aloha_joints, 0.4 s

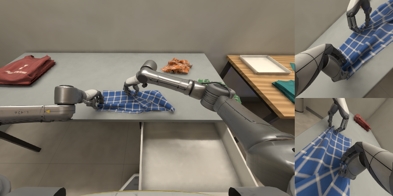R joints 63 23 -62 88 71 -57 -9, 644 104 823, 0 1 -100, 20 98 1, 30, tips 15 27 134, 25 74 135, 7 74 135, -12 75 132. L joints 52 81 -85 130 24 -47 78, 550 297 824, 1 0 -100, -97 23 -1, 30, tips 15 -27 134, 25 -73 135, 7 -74 135, -11 -75 131. Torso joints 671. Base. Head 0 49. Camera 134 2 1366, 66 0 -75, 0 -100 0
[0.914, 1.413, -1.477, 2.264, 0.412, -0.816, 1.361, 0.29, 0.015, -0.027, 0.134, 0.025, -0.073, 0.135, 0.007, -0.074, 0.135, -0.011, -0.075, 0.131, 1.098, 0.397, -1.083, 1.534, 1.238, -1.002, -0.151, 0.29, 0.015, 0.027, 0.134, 0.025, 0.074, 0.135, 0.007, 0.074, 0.135, -0.012, 0.075, 0.132, 0.671, 0.000, 0.000, 0.000, -0.001, 0.849]

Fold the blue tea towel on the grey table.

[0.904, 1.411, -1.475, 2.261, 0.399, -0.813, 1.366, 0.28, 0.014, -0.027, 0.134, 0.025, -0.073, 0.135, 0.007, -0.074, 0.135, -0.011, -0.074, 0.132, 1.095, 0.397, -1.084, 1.536, 1.233, -0.999, -0.151, 0.29, 0.015, 0.028, 0.133, 0.025, 0.074, 0.135, 0.007, 0.074, 0.135, -0.012, 0.075, 0.132, 0.671, 0.000, 0.000, 0.000, 0.000, 0.849]
